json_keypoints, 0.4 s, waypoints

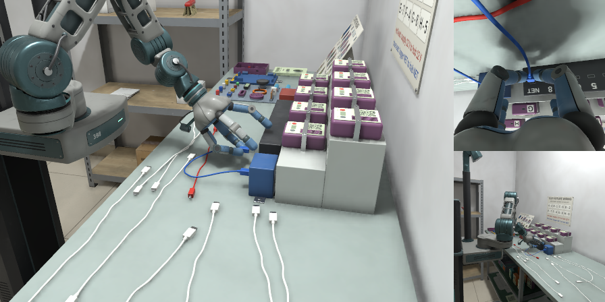R 526 85 853, 72 -3 -69, 56 61 55, 81, tips 0 -17 156, 22 0 157, 0 83 158, -84 0 159. Base. Camera 743 -795 1276, -26 86 -44, 96 28 -1
{"arm": {"points": [439.4, 89.0, 936.1, 497.1, 54.0, 824.7, 554.1, 116.3, 880.7], "thumb": [0.0, -17.5, 155.9], "index": [21.5, 0.0, 157.1], "middle": [0.0, 82.8, 157.9], "ring": [-84.0, 0.0, 159.2]}, "base": [0.0, 0.0, 0.000]}

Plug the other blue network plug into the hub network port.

{"arm": {"points": [444.2, 90.1, 935.3, 506.9, 60.1, 828.4, 555.4, 111.9, 876.9], "thumb": [0.0, -6.6, 150.8], "index": [-2.1, 0.0, 144.3], "middle": [0.0, 83.2, 157.8], "ring": [-84.4, 0.0, 159.1]}}
